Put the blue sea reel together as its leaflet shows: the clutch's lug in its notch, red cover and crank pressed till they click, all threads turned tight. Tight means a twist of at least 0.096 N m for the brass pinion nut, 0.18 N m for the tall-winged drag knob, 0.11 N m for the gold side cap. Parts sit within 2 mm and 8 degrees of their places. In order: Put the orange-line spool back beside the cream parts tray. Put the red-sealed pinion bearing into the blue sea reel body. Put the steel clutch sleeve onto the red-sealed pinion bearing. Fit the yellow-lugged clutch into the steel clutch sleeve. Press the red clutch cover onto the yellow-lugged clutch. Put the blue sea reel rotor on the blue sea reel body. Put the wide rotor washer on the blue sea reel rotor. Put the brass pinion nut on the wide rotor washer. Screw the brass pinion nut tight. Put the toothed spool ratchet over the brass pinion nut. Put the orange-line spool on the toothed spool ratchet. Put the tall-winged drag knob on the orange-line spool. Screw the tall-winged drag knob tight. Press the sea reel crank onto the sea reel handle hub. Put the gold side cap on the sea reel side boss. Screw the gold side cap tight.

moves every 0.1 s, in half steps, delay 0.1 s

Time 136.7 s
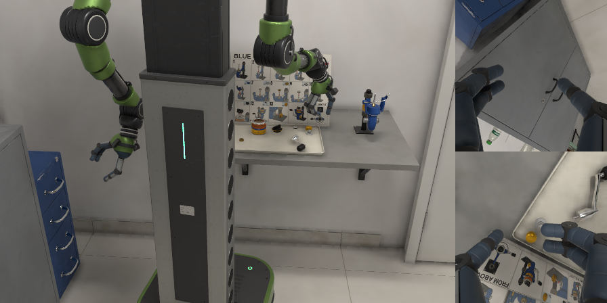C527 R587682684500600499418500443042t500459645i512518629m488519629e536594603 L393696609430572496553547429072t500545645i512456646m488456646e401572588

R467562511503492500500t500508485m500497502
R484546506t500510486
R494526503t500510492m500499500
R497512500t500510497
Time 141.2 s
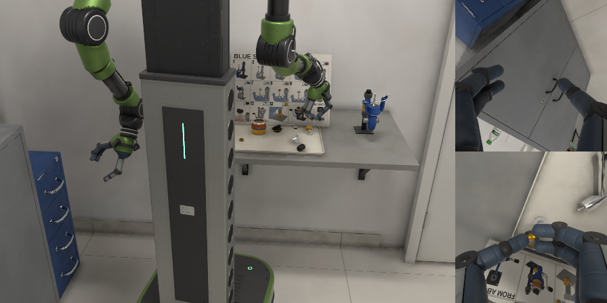C527 R591680683501600501404501472004t500489628i512510630m488510630e537594605 L393696609430571496552547429072t500545645i512456646m488456646e401572588

R576416471499590496500
R576420471499592496500
R576424471497592494500
R576428471496594496500
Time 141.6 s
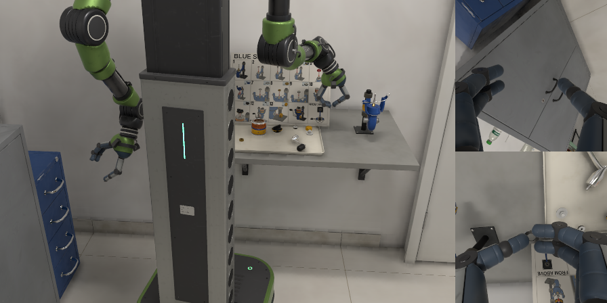C527 R603666678504600500403503524004t500489628i512510630m488510630e539595611 L393696609430571496552547429072t500545645i512456646m488456646e401572588

R580430472496594496500
R583432470494592497500
R589432467494592497500
R592436464494588497500
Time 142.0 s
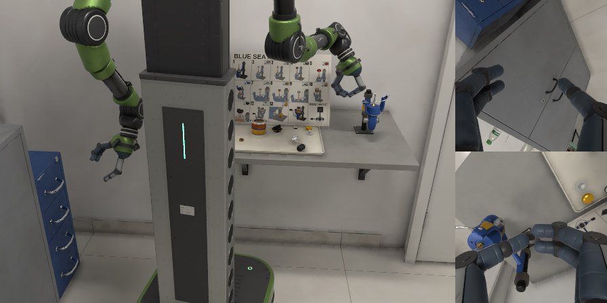C527 R617655673505600496429506570004t500489628i512510630m488510630e548594621 L393696609430571496552547429072t500545645i512456646m488456646e401572588

R595442464494582500500
R591458466494572500500
R581474469494558500500
R558496477496542498500
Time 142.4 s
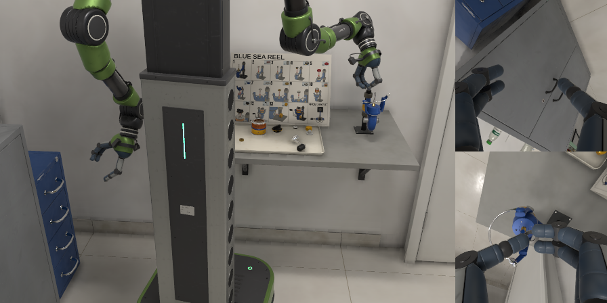C527 R632647668503600492465508593004t500489628i512510630m488510630e561590630 L393696609430571496552547429072t500545645i512456646m488456646e401572588

R533512486497526500500
R513514493
hold
hold
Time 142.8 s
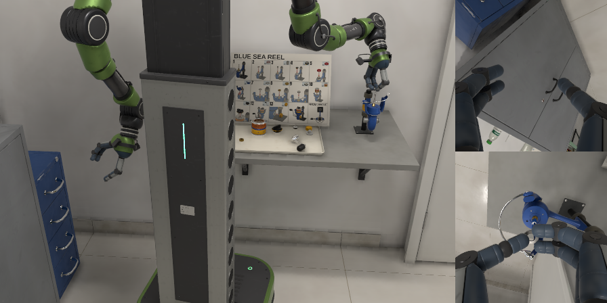C527 R636649666502600491476509597004t500489628i512510630m488510630e566588633 L393696609430571496552547429072t500545645i512456646m488456646e401572588

R499500499
hold
hold
R497502500501500499500
R496504501
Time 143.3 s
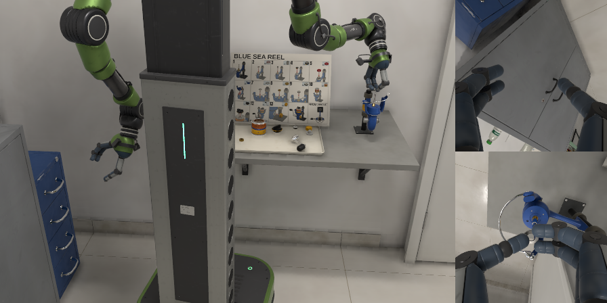C527 R636649666502600491476509597004t500489628i512510630m488510630e566588633 L393696609430571496552547429072t500545645i512456646m488456646e401572588

R494510503
R496516501
R497524500
R500530500
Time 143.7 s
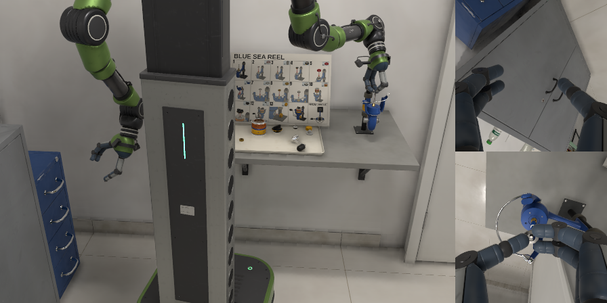C527 R636652666502600491476509597004t500489628i512510630m488510630e565588633 L393696609430571496552547429072t500545645i512456646m488456646e401572588

R500532500
R499532499
R499528499
R499524499
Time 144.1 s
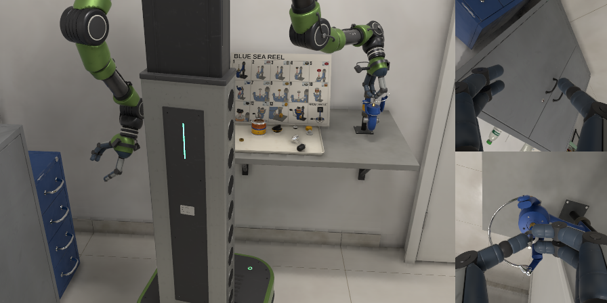C527 R636657666502600491476509597004t500489628i512510630m488510630e566588633 L393696609430571496552547429072t500545645i512456646m488456646e401572588

R499520499
R500518500
R500516500
R500514500
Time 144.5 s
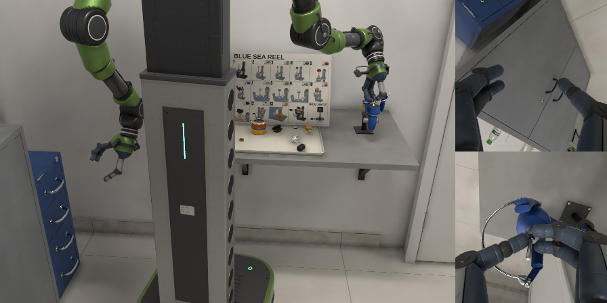C527 R636661666502600491476509597004t500489628i512510630m488510630e567587634 L393696609430571496552547429072t500545645i512456646m488456646e401572588

R500510500
R500508500
hold
R499502499
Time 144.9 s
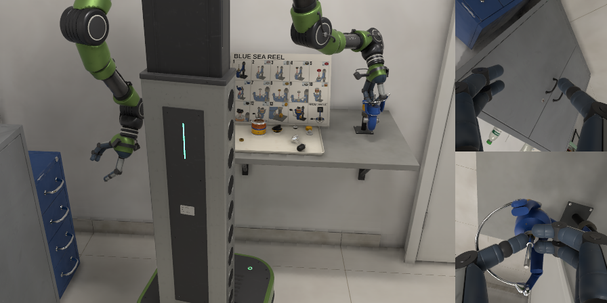C527 R636663666502600491476509597004t500489628i512510630m488510630e567587634 L393696609430571496552547429072t500545645i512456646m488456646e401572588

R499502499
hold
hold
hold
Rm500498500
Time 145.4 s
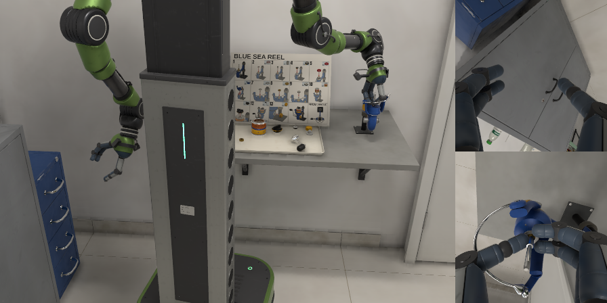C527 R636663666502600491476509597004t500489628i512510630m488510630e567587634 L393696609430571496552547429072t500545645i512456646m488456646e401572588

Rt500500499i500500499m500499500
Rt500497501i500503501m500503501
Rt500495501i500505501m500505501
Ri500505501
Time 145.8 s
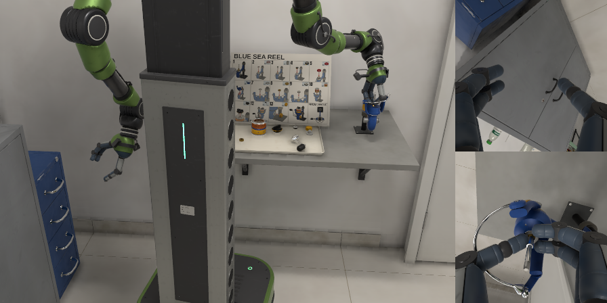C527 R636663666502600491476509597006t500488628i512511630m488511630e567587634 L393696609430571496552547429072t500545645i512456646m488456646e401572588

R500500500t500497501m500503500
hold
hold
hold
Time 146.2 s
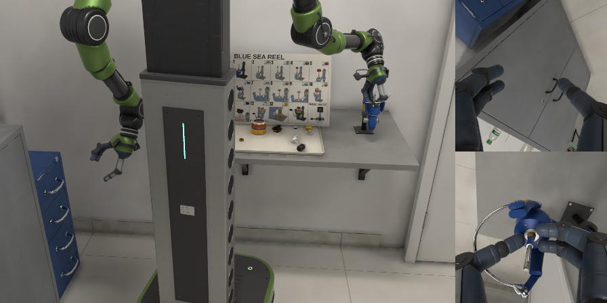C527 R636663666502600491476509597014t500484630i512515631m488515631e567587634 L393696609430571496552547429072t500545645i512456646m488456646e401572588

R499480499499496499500t500498500i500502500m500502500
R499458499499492499500
R497430500500486500500
R489418502501484501500
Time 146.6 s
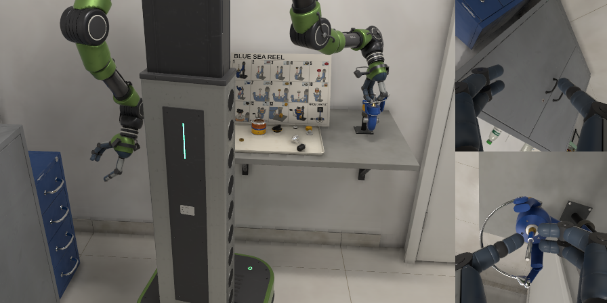C527 R636658667503600491472509596017t500482630i512517631m488517631e565588633 L393696609430571496552547429072t500545645i512456646m488456646e401572588

R447444508511486503500
R400484516521492508500
R363522520533498513500
R350538520542500516500
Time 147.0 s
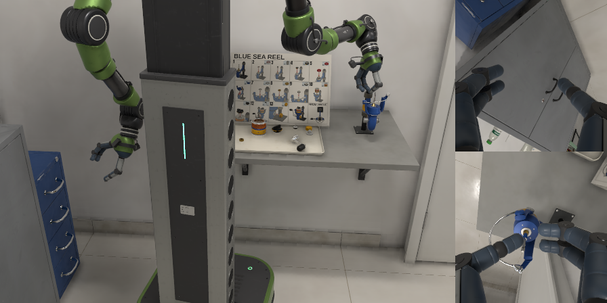C527 R623652669500600501466499594018t500482630i512517631m488517631e555592625 L393696609430571496552547429072t500545645i512456646m488456646e401572588

R346544519549500518500
R346546516550500519500
R346548516546502518500
R346550516539502516500
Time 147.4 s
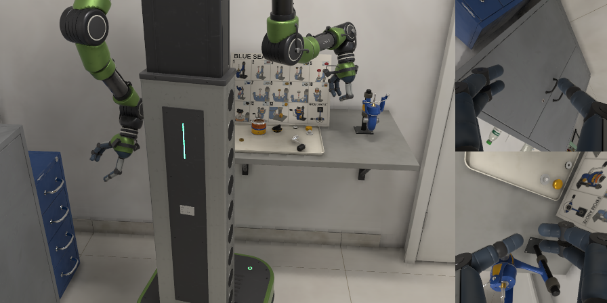C527 R598660672490596527468471590018t500482630i512517631m488517631e539595610 L393696609430571496552547429072t500545645i512456646m488456646e401572588

R346552516528502513500
R345554515517502509500
R345554512504502504500
R344554510492502500500
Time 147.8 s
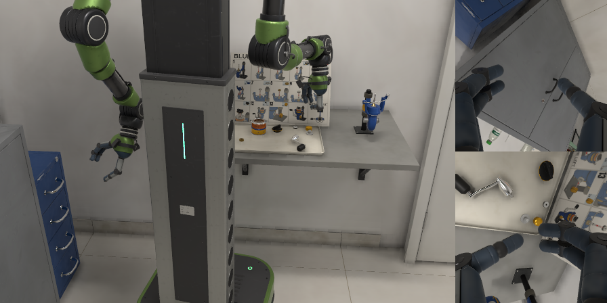C527 R572668675486591538471460587018t500482630i512517631m488517631e531593597 L393696609430572496553547429072t500545645i512456646m488456646e401572588

R345556509479500495500
R345558506469500490500
R347558505461500487500
R349558501454502485500
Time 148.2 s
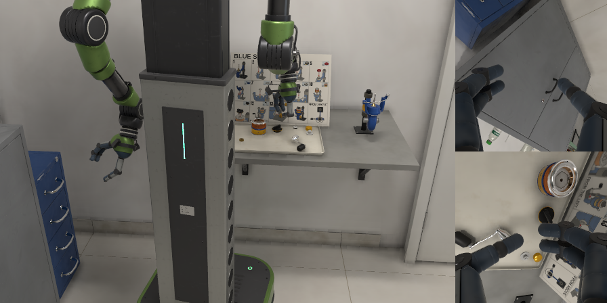C527 R546678675491597524469474592018t500482630i512517631m488517631e538594597 L393696609430572496553547429072t500545645i512456646m488456646e401572588

R356558497454502485500
R364556491457500485500
R385552487465500489500
R407546485475500493500
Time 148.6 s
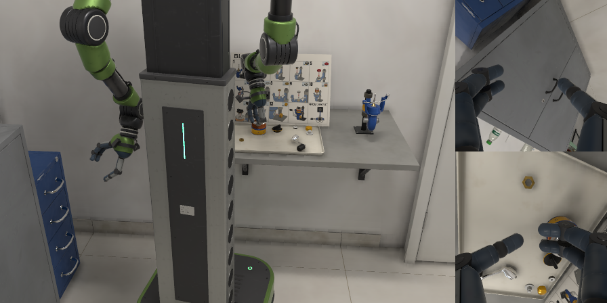C527 R524687674501600500469500595018t500482630i512517631m488517631e538594615 L393696609430572496553547429072t500545645i512456646m488456646e401572588

R438540486485502498500
R465532489492502500500
R485520492
hold
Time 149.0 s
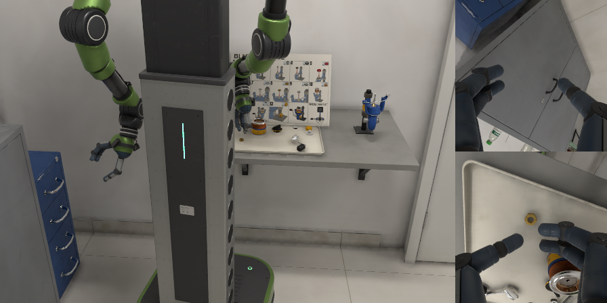C527 R516693671503600493470507595018t500482630i512517631m488517631e534594623 L393696609430572496553547429072t500545645i512456646m488456646e401572588

R499504499
hold
hold
hold
R500514503500498500500
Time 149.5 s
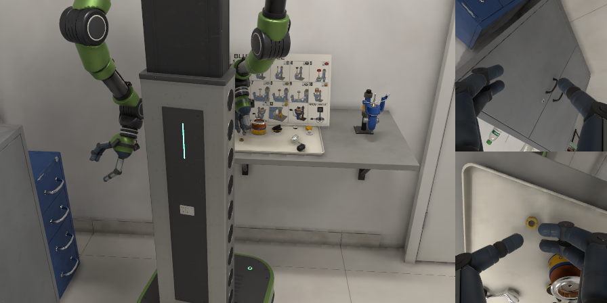C527 R515694671503600493470507595018t500482630i512517631m488517631e534594623 L393696609430572496553547429072t500545645i512456646m488456646e401572588

R500530503501496501500
R500538503
R500536500
R500526500
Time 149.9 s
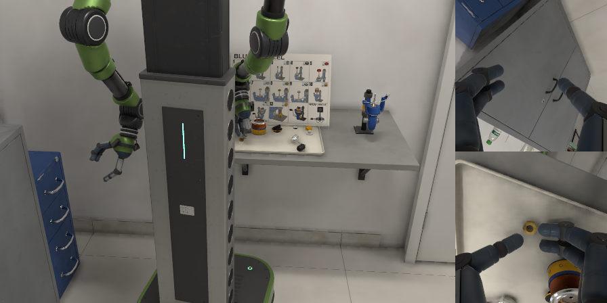C527 R515699672502600494468507594018t500482630i512517631m488517631e533593628 L393696609430572496553547429072t500545645i512456646m488456646e401572588

R501518499
hold
hold
hold
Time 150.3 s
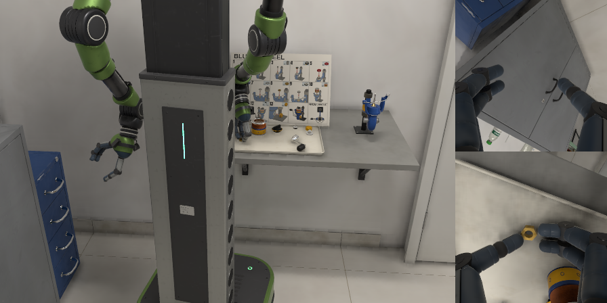C527 R515701672502600494468507594017t500482630i512517630m488517630e532592629 L393696609430572496553547429072t500545645i512456646m488456646e401572588

R501502499
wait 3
R501498499t500505500i500496501m500496501
R501496499
R501496499t500505500i500495500m500495500
Rt500501500i500499500m500495500
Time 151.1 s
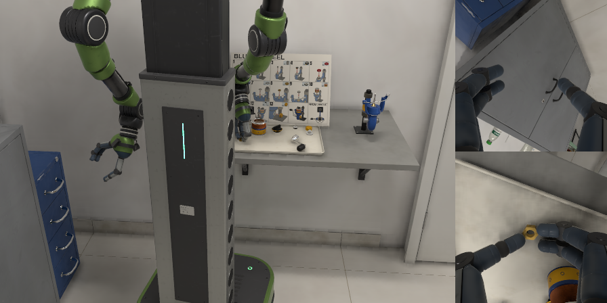C527 R515701672502600494468507594011t500486630i512514631m488514631e532593629 L393696609430572496553547429072t500545645i512456646m488456646e401572588

Rt500499500m500495500
Ri500500499m500495500
Rm500495500
Rt500502499i500498499m500499499
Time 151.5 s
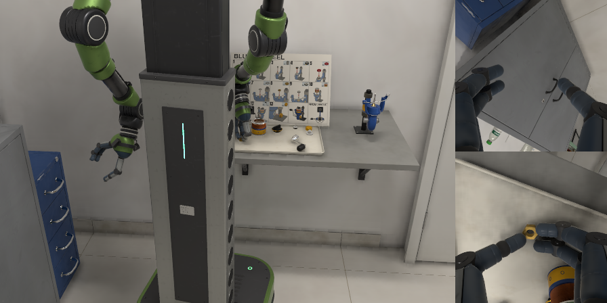C527 R515700672502600494468507594009t500485630i512514631m488508631e532593629 L393696609430572496553547429072t500545645i512456646m488456646e401572588

Rt500504498i500496499m500499499
hold
hold
Ri500496498
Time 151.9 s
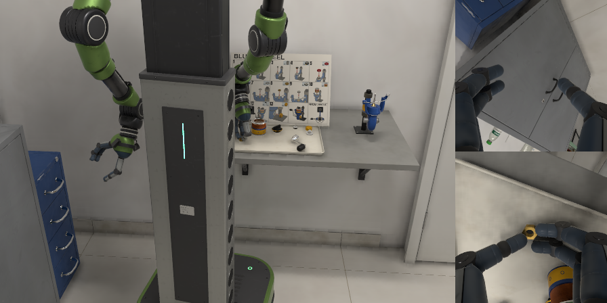C527 R515700672502600494468507594005t500487629i512513631m488507630e532593629 L393696609430572496553547429072t500545645i512456646m488456646e401572588

Rt500502499i500497498
hold
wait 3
R503500500
hold
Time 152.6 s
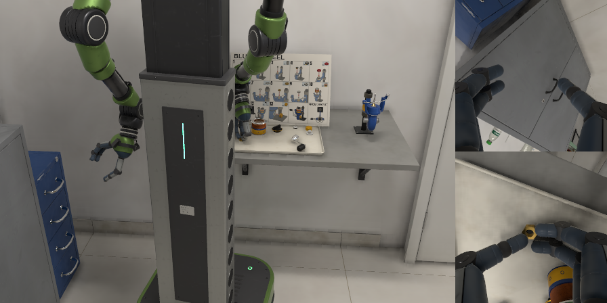C527 R515700672502600494468507594005t500488628i512513631m488507630e532593629 L393696609430572496553547429072t500545645i512456646m488456646e401572588

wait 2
R501500499
hold
R501498499
R501496499
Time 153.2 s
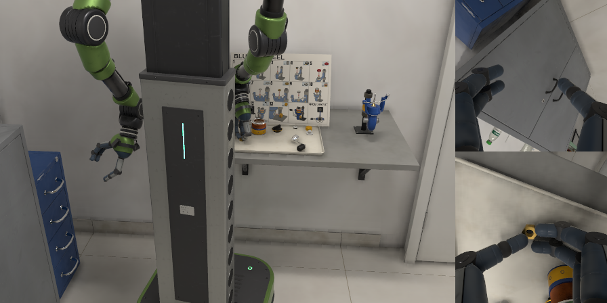C527 R515700672502600494468507594005t500488628i512513631m488507630e532593628 L393696609430572496553547429072t500545645i512456646m488456646e401572588

R501492499
R500488500
R500484500
R501482499
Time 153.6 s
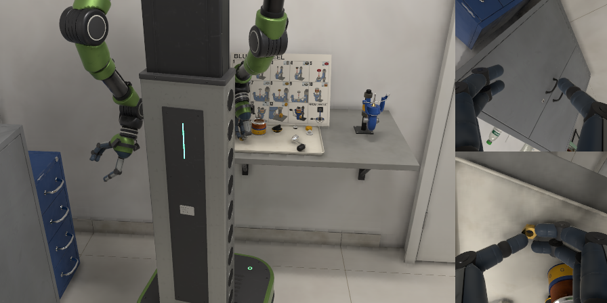C527 R515699672502600494468507594005t500488628i512513631m488507630e533593627 L393696609430572496553547429072t500545645i512456646m488456646e401572588

R501486499
hold
R500496500
hold
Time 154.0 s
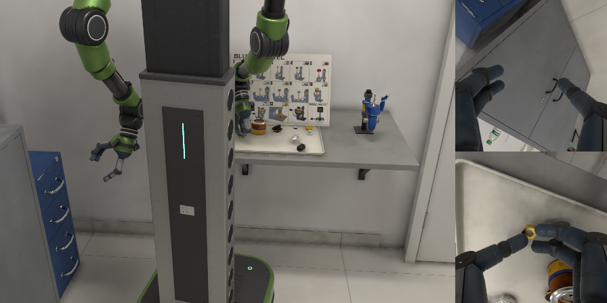C527 R516697672502600494468507594005t500488628i512513631m488507630e533593626 L393696609430572496553547429072t500545645i512456646m488456646e401572588

hold
hold
R500492500
R503484500
R511476500
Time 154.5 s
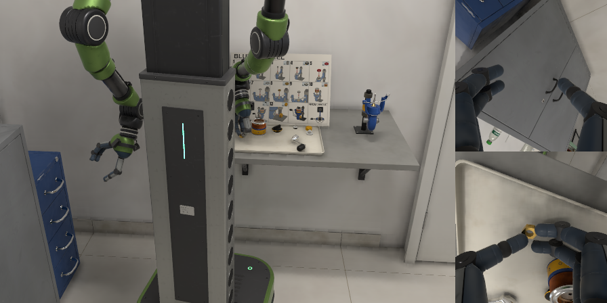C527 R515696672502600494468507594005t500488628i512513631m488507630e534593625 L393696609430572496553547429072t500545645i512456646m488456646e401572588

R524468500503500500500
R548460499507500499500
R572452499514502501500
R602444496520502501500
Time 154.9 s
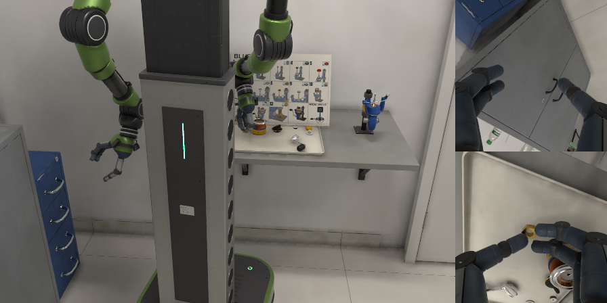C527 R522689672502600497468503595005t500488628i512513631m488507630e537594617 L393696609430572496553547429072t500545645i512456646m488456646e401572588

R628436494528504501500
R645434492533504500500
R652434491534506499500i500497499
R655438491533506497500
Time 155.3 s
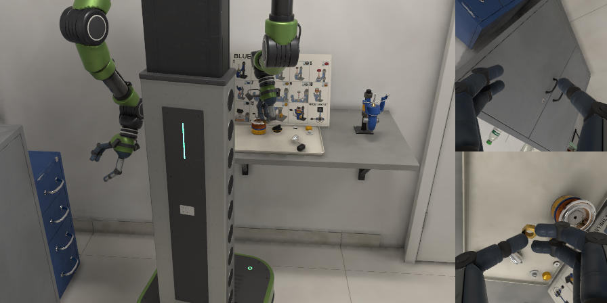C527 R544679672500599514471487595005t500488628i512513631m488507630e539594599 L393696609430571496552547429072t500545645i512456646m488456646e401572588

R655440491527506497500
R658442491520506495500
R659442493512506495500
R659444493502506493500
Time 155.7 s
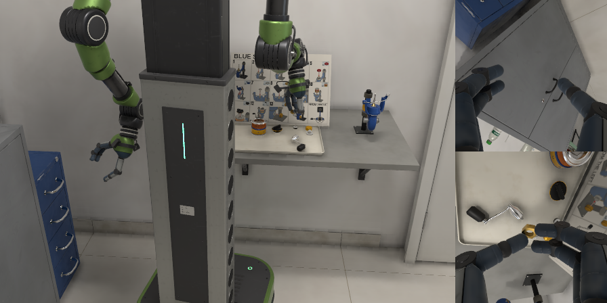C527 R570669671501596527474474593005t500488628i512513631m488507630e533593595 L393696609430572496553547429072t500545645i512456646m488456646e401572588

R659444493492508491500
R659444493483508491500
R659446493475508490500
R659446493468506489500
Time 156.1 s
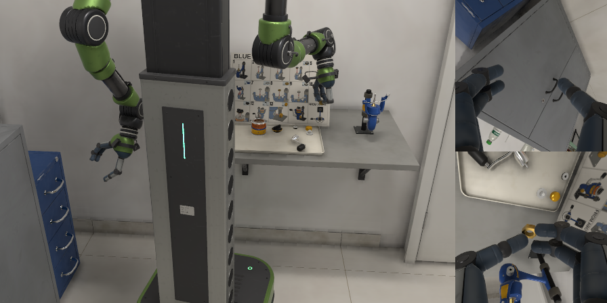C527 R596659670506598520477481595005t500488628i512513631m488507630e537595608 L393696609430572496553547429072t500545645i512456646m488456646e401572588

R659448493464506490500
R653450492464506490500
R643454493466504490500
R623462493473504492500
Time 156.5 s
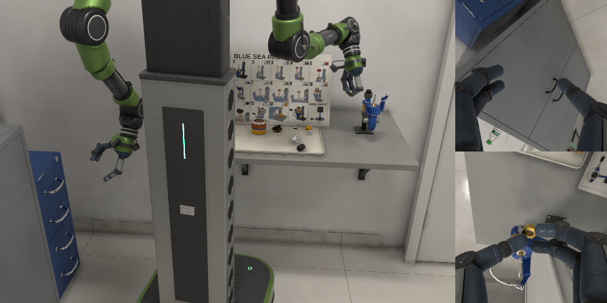C527 R622652668511599501479502598005t500488628i512513631m488507630e552593623 L393696609430571496552547429072t500545645i512456646m488456646e401572588

R605472493480502493500
R575484493487502495500
R550494495
R524500497
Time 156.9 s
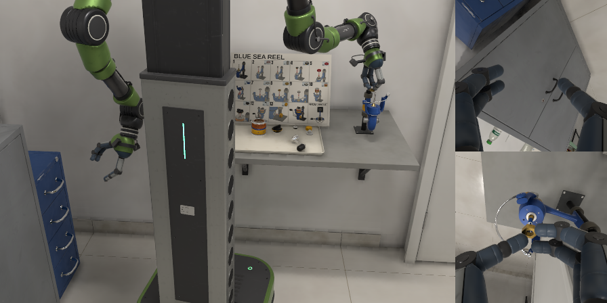C527 R637648667514599492480511597005t500488628i512513631m488507630e562589631 L393696609430571496552547429072t500545645i512456646m488456646e401572588

R510500499
R503500500499500499500
hold
hold
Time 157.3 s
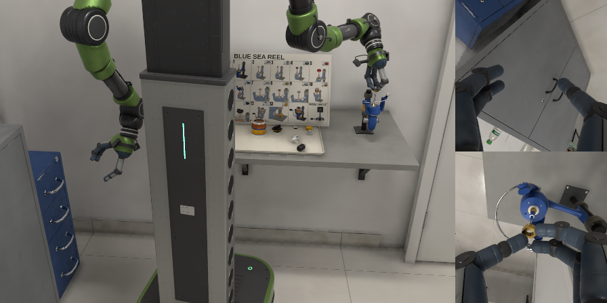C527 R638649667514599491481512597005t500488628i512513631m488507630e563589632 L393696609430571496552547429072t500545645i512456646m488456646e401572588

hold
hold
hold
R497498500
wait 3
R499500499502500496500
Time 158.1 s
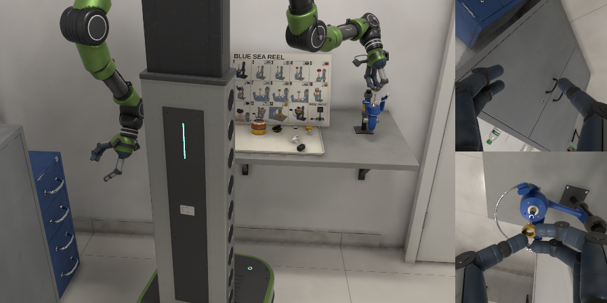C527 R638648668515599491481512597005t500488628i512513631m488507630e563589632 L393696609430571496552547429072t500545645i512456646m488456646e401572588

R499500499505500493500
R499500499505500490500
R499500499505500490500
R497500497505500490500
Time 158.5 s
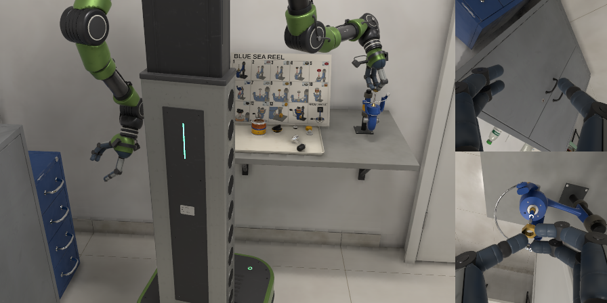C527 R638649668518598493481511598005t500488628i512513631m488507630e561590630 L393696609430571496552547429072t500545645i512456646m488456646e401572588

R497502497505500490500
R497506497503500492500
R499512499
R499522499
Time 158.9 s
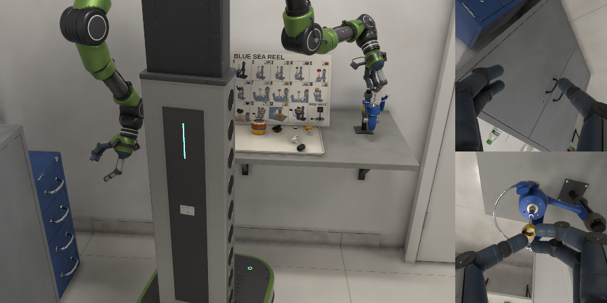C527 R638650667524597495482509598005t500488628i512513631m488507630e559591628 L393696609430571496552547429072t500545645i512456646m488456646e401572588

R499530501
R499534501
R499534501
R499532499i500498499
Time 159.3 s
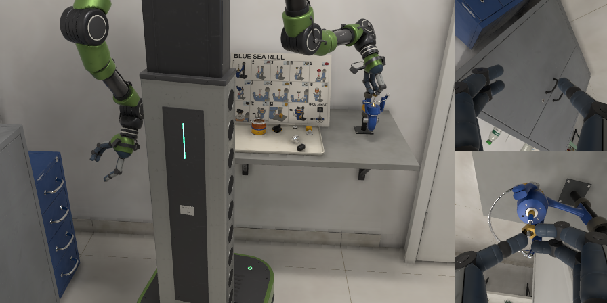C527 R638654667524597495482509598005t500488628i512513631m488507630e559591629 L393696609430571496552547429072t500545645i512456646m488456646e401572588

R500526500i500499500
R499522499
R500516500
R500514500i500498499
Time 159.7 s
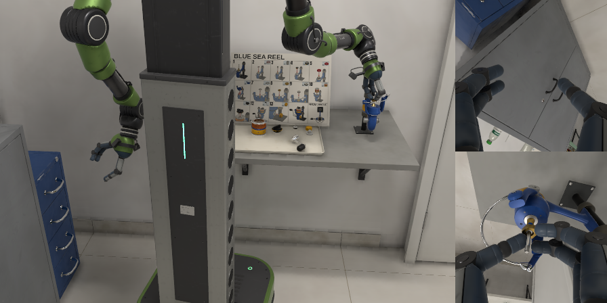C527 R638659667524597495482509598005t500488628i512513631m488507630e560590629 L393696609430571496552547429072t500545645i512456646m488456646e401572588

R499510501
R497508500
R497506500
hold
